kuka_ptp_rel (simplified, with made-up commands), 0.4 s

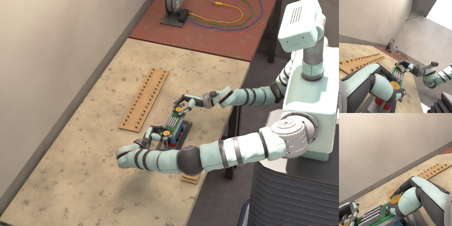R joints 21 12 -35 115 -5 -55 130, 511 9 98, 51 82 -26, 85 -53 1, 10, tips 13 23 103, 14 45 103, 5 46 59. L joints 79 43 -97 48 -29 104 110, 501 125 97, -82 -52 -26, -53 85 0, 4, tips 16 -25 104, 14 -47 104, 6 -37 47. Torso joints 246. Base. Camera 72 1237 1422, 25 -65 -71, -95 -31 -5

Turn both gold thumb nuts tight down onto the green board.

R: PTP_REL {A1 -0.10, A2 0.86, A3 -0.05, A4 0.32, A5 0.29, A6 0.05, A7 0.48}
R: GRIP(25.2)
R: SET_thumb({thumb_x 0.0, thumb_y -6.5, thumb_z 1.0})
R: SET_index({index_x -1.7, index_y 27.8, index_z 3.2})
R: SET_middle({middle_x -0.1, middle_y -4.6, middle_z 2.0})
L: PTP_REL {A1 -0.10, A2 -1.80, A3 -0.27, A4 -4.06, A5 -1.18, A6 3.19, A7 -1.38}
L: GRIP(27.2)
L: SET_thumb({thumb_x -3.5, thumb_y 13.5, thumb_z 1.1})
L: SET_index({index_x -1.5, index_y -21.7, index_z 3.0})
L: SET_middle({middle_x 0.0, middle_y 0.7, middle_z 11.7})
